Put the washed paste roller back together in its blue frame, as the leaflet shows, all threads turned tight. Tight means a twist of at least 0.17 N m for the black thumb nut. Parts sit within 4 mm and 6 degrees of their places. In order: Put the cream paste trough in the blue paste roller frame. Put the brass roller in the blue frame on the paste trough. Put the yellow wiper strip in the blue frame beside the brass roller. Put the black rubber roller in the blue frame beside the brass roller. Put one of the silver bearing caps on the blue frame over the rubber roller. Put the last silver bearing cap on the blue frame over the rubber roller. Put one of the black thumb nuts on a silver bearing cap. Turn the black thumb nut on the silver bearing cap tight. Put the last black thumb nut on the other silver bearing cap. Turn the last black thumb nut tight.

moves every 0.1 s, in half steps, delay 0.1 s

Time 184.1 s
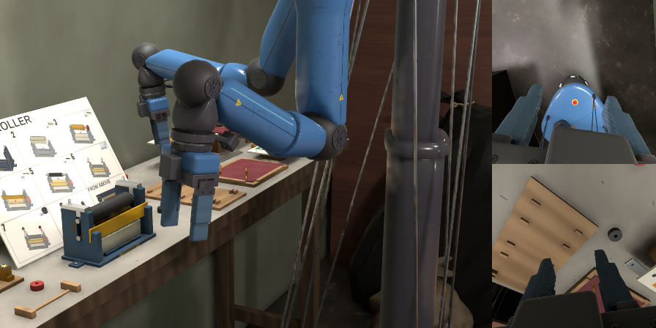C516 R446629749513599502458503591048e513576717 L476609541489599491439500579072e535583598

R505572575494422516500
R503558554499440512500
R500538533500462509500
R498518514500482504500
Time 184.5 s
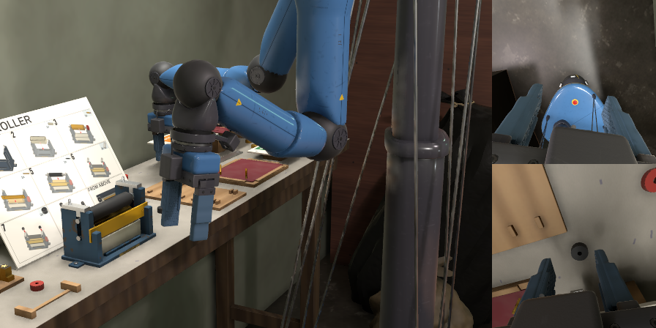C516 R448643766502600500416502554048e514575723 L477609541489599491439500579072e535583598

R499504503
hold
hold
hold
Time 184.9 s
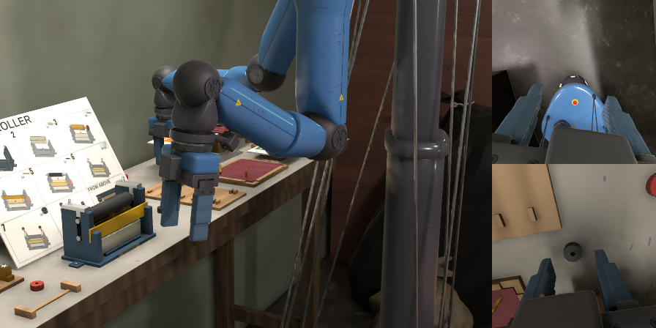C516 R448646768500600500412500547048e514575724 L477609541489599491439500579072e535583598

R500508500
R502520499
R502530499
R502536499
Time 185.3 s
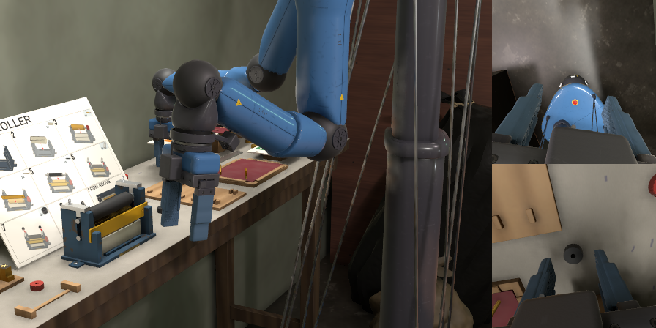C516 R448648767500600500412500547048e513575724 L477609541489599491439500579072e535583598

R502530499
R502520499
R500508500
hold
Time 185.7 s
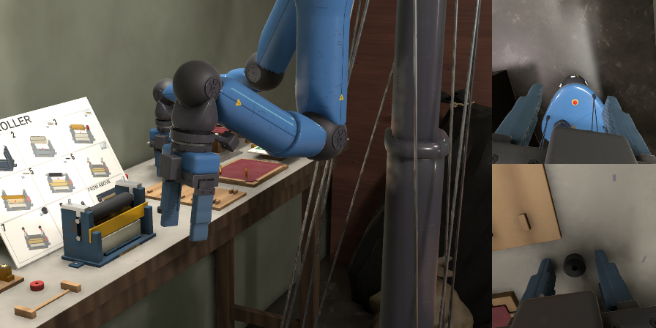C516 R448654767500600500412500547048e512574725 L477609541489599491439500579072e535583598

hold
hold
R500500500501498502460
R500500500501498502460
R503500501500500500460
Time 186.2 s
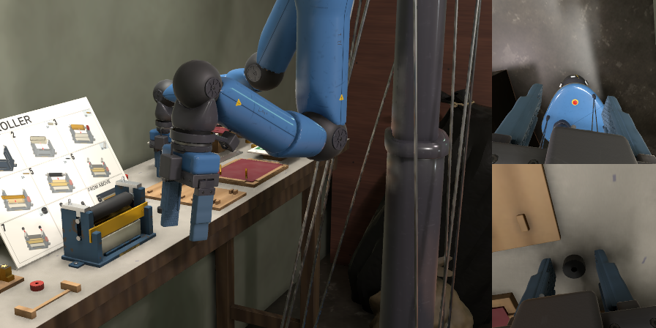C516 R448655767500600500411499546048e512574725 L477609541489599491439500579072e535583598

hold
hold
R500500500500500500465
hold
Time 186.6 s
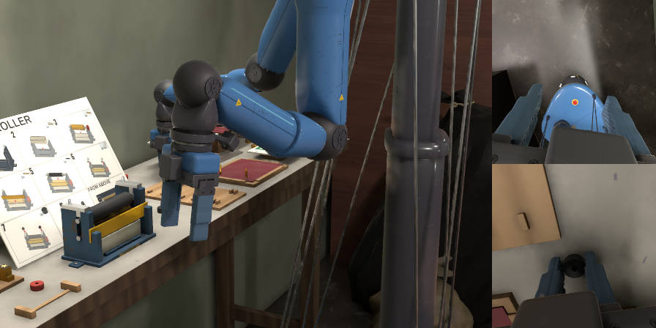C516 R448655768500600500411499546024e513574725 L477609541489599491439500579072e535583598

hold
R499494498
R499486498
R502468495500492500500
R504446485500478500500
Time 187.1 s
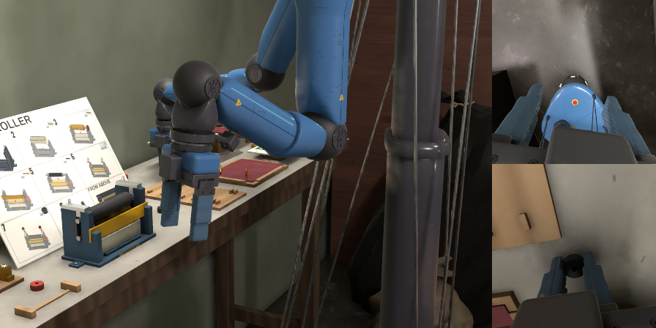C516 R448653767499600500411499546023e513575724 L477609541489599491439500579072e535583598

R498428468500462500500
R492418446499450498500
R485418425499442498500
R479426408499436498500
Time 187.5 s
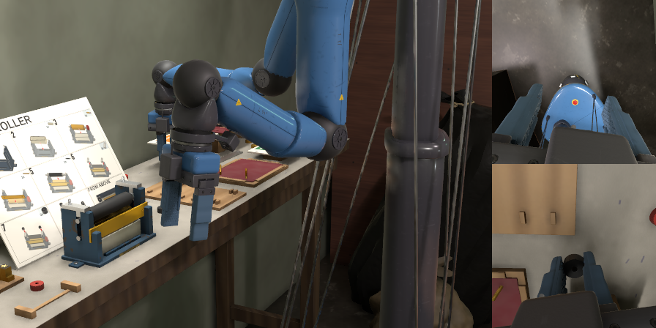C516 R447639760499600501402499521023e517577720 L477609541489599491439500579072e535583598

R472434398499434498500
R469442393499434498500
R470450390498434501500
R471456388498434501500
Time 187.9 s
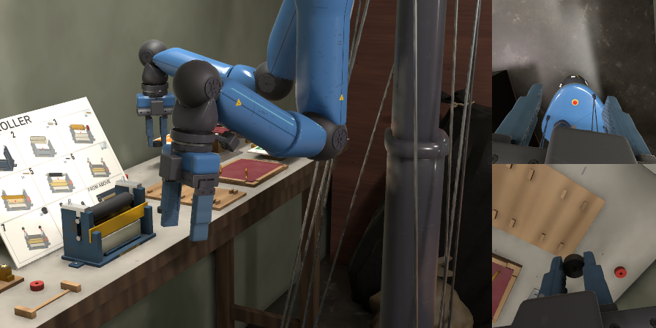C516 R442624739500600501404500473023e517578713 L477609541489599491439500579072e535583598

R471460383499434498500
R472464380499434498500
R476472379497434499500
R479478380498434501500
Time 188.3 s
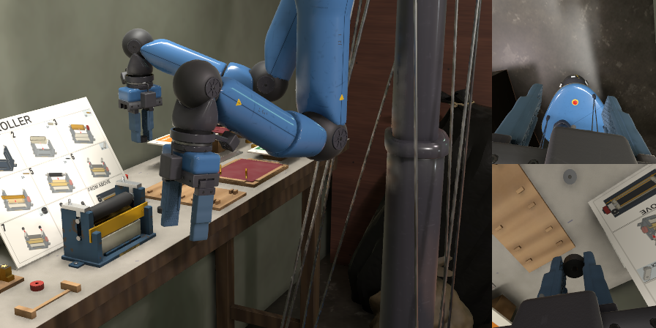C516 R436615713500600501429501430023e513577706 L477609541489599491439500579072e535583598

R484486377498434501500
R491494374499434498500
R496508378500436500500
R500524383498438501500
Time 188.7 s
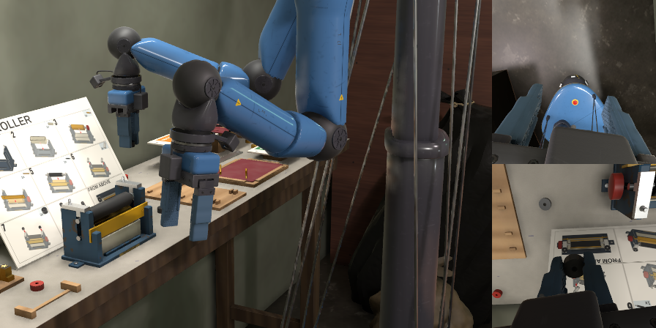C516 R433612686500600501472501404023e509575697 L477609541489599491439500579072e535583598

R502532402498450501500
R501530431498468501500
R500522462498484501500
R500510487
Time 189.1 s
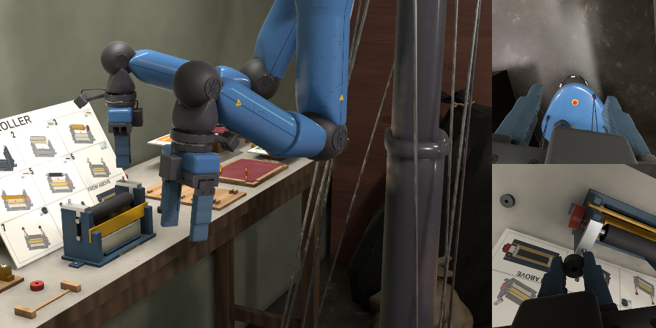C516 R433618665500600500509500400023e508574690 L477609541489599491439500579072e535583598

hold
hold
hold
R500502500
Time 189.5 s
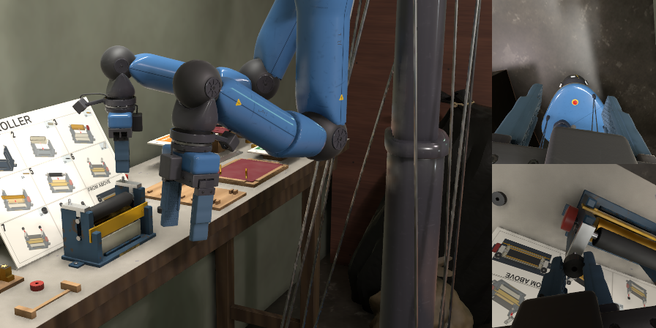C516 R433619663499600500511500401023e508574690 L477609541489599491439500579072e535583598

R499506498
R497510499
R498512501
R499512503
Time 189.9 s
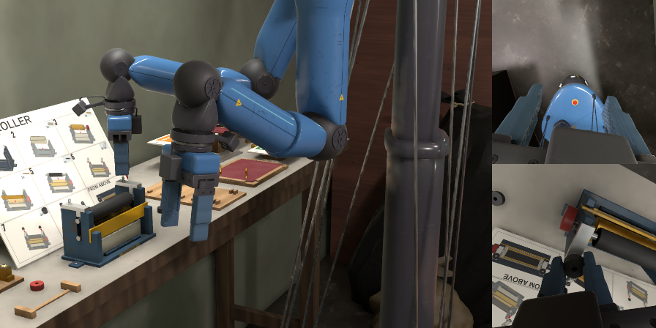C516 R433621663499600500511500401023e508574690 L477609541489599491439500579072e535583598

R500510500
R500510500
R500512500
R500510500
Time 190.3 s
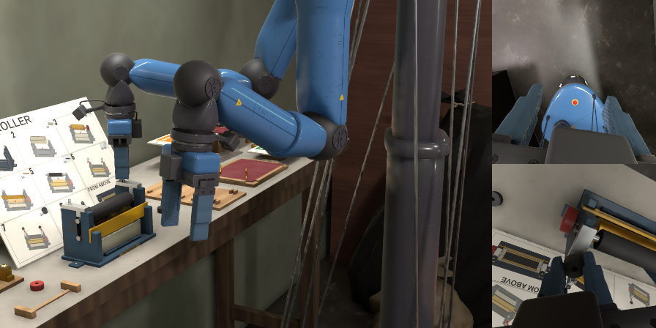C516 R433623663499600500511500401023e508574690 L477609541489599491439500579072e535583598

R500504500
hold
hold
R500504500500530500500
R500504500500562500500
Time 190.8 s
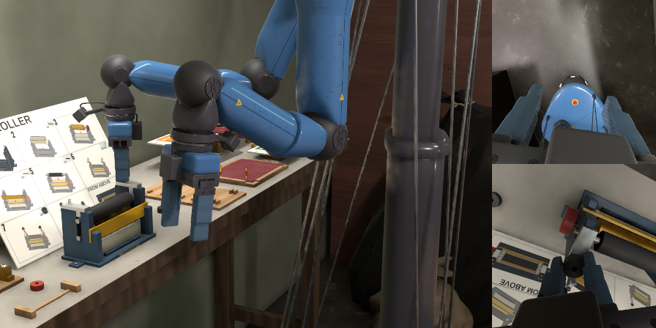C516 R433624663500600500508500400023e508574690 L477609541489599491439500579072e535583598

R500504500500588500500
R500504500500606500500
R500504500500614500500
R500504500500618500500
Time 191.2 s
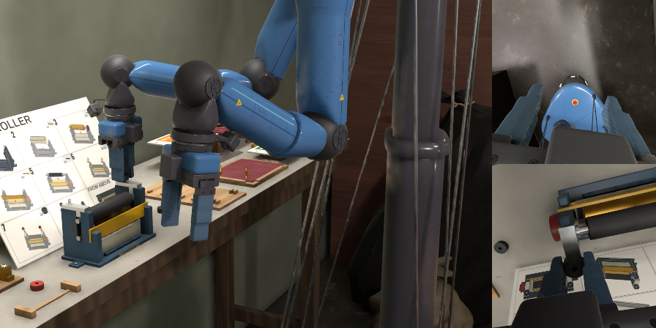C516 R433624663499600500442500419023e508574690 L477609541489599491439500579072e535583598

R500504500500618500500
R500502500500616500500
R500502500500616500500
R500502500500618500500
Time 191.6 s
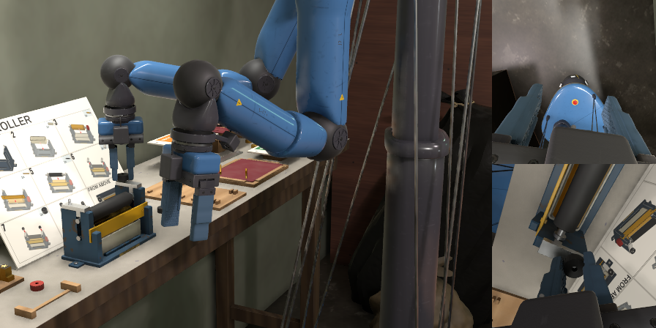C516 R433624663500600500400500494023e508574690 L477609541489599491439500579072e535583598

R500502500500618500500
R500502500500616500500
R500502500500616500500
R499502498500618500500
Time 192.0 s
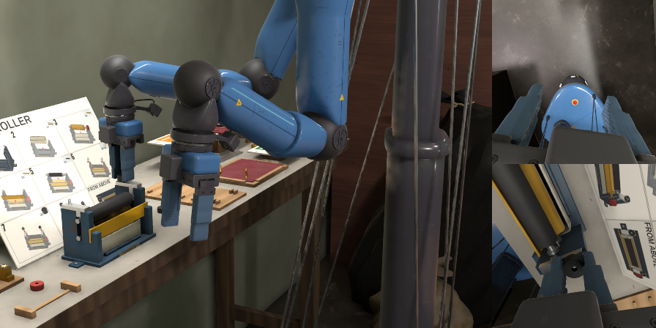C516 R433624663500600500432500574023e508574690 L477609541489599491439500579072e535583598

R499502498500618500500
R500502500500616500500
R498502501500616500500
R498502501501616502500
